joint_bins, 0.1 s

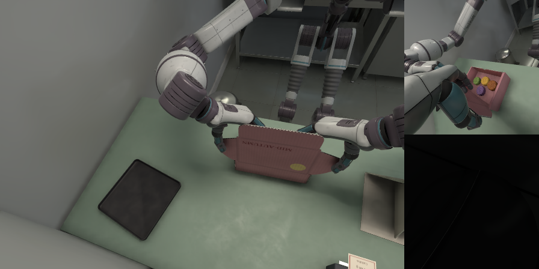R joints 96 42 -44 84 107 -105 -85, 748 -235 1059, 17 12 -98, -58 82 0, 73, tips 21 11 153, 30 105 155, 6 105 155. L joints 106 31 -63 91 106 -82 -63, 735 -12 1058, 19 -10 -98, 46 89 0, 74, tips 21 -11 153, 30 -105 154, 6 -105 154. Torso joints 412. Base. Camera 1103 -133 1654, -49 -30 -82, -33 93 -14

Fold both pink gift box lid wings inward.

128 128 128 128 128 128 128 156 128 128 128 128 128 128 128 128 128 128 128 128 128 128 128 128 158 128 128 128 128 128 128 128 128 128 128 128 128 128
